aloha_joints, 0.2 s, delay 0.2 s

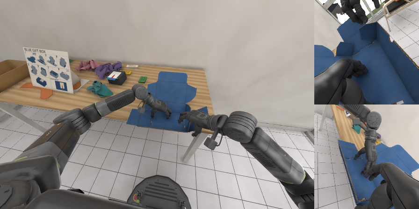R joints 35 43 -38 134 50 -72 17, 374 -82 908, 10 16 -98, 66 73 18, 69, tips 15 5 125, 23 89 126, 6 89 125, -10 41 66, -22 39 60. L joints 59 33 -65 89 84 -63 -38, 479 63 816, 0 -1 -100, -13 99 -1, 79, tips 14 1 124, 22 -92 126, 5 -93 125, -12 -95 122, -27 -94 107. Torso joints 270. Base. Head 10 45. Camera 97 13 1359, 66 12 -74, 17 -99 -1
[1.038, 0.575, -1.129, 1.554, 1.469, -1.106, -0.668, 0.82, 0.014, 0.001, 0.124, 0.022, -0.092, 0.126, 0.005, -0.093, 0.125, -0.012, -0.095, 0.122, -0.027, -0.094, 0.107, 0.605, 0.748, -0.667, 2.346, 0.876, -1.259, 0.297, 0.72, 0.015, 0.005, 0.125, 0.023, 0.089, 0.126, 0.006, 0.089, 0.125, -0.010, 0.041, 0.066, -0.022, 0.039, 0.060, 0.270, 0.000, 0.000, 0.000, 0.168, 0.781]

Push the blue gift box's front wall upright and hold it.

[1.022, 0.571, -1.142, 1.536, 1.457, -1.100, -0.676, 0.82, 0.015, 0.000, 0.125, 0.021, -0.094, 0.126, 0.004, -0.094, 0.126, -0.012, -0.095, 0.122, -0.027, -0.096, 0.106, 0.770, 0.546, -0.796, 2.286, 0.741, -1.592, 0.523, 0.86, 0.015, -0.002, 0.125, 0.023, 0.096, 0.126, 0.006, 0.096, 0.125, -0.010, 0.041, 0.066, -0.021, 0.039, 0.060, 0.270, 0.000, 0.000, 0.000, 0.165, 0.780]
